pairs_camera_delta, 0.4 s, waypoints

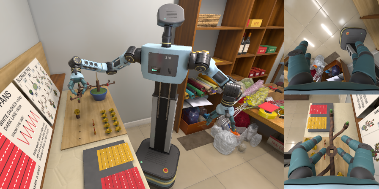R -410 -16 951, 24 93 -28, -93 14 -33, 47, tips 19 -31 131, 19 31 131, -19 21 130, -19 -21 130. L 445 171 839, -2 88 47, -93 -19 31, 112, tips 19 66 131, 19 -66 131, -19 -66 131, -19 66 131. Base. Camera 751, 2 -88 -47

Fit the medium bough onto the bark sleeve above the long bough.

R: position x=+26 y=-79 z=-22 rotation rx=-0.1 ry=-0.1 rz=-0.6 index index_x=+0 index_y=-1 index_z=+0 middle middle_x=+0 middle_y=-17 middle_z=-6 ring ring_x=+0 ring_y=+17 ring_z=-6 | L: position x=+0 y=+0 z=+0 | base forward=+0 left=+0 turn_left=+0.0
